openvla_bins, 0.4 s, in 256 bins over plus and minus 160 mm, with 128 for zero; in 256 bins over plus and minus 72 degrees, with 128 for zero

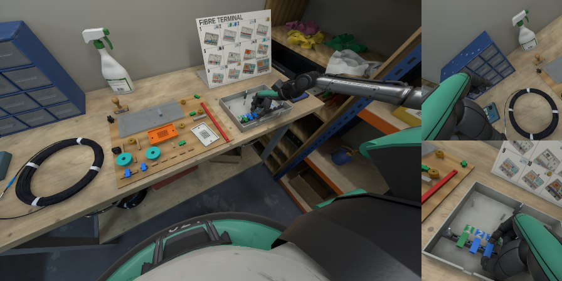R 197 -117 617, -23 70 68, -42 -70 58, 13, tips 15 27 124, 16 64 125, 6 45 63, -10 43 56, -22 42 51. L -464 -77 123, -1 57 82, 45 73 -51, 96, tips 15 12 123, 21 -106 124, 4 -106 125, -13 -107 122, -28 -104 102. Base. Head -18 52. Camera 1366, 2 -57 -82

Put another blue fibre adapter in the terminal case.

128 128 129 127 127 129 0 127 124 129 128 132 129 128 128 128 128 128 128 128 128 128 128 128 128 128 128 128 255 128 128 128 128 128 128 128 128 128 128 128 128 128 128 128 128 128 128 128 128
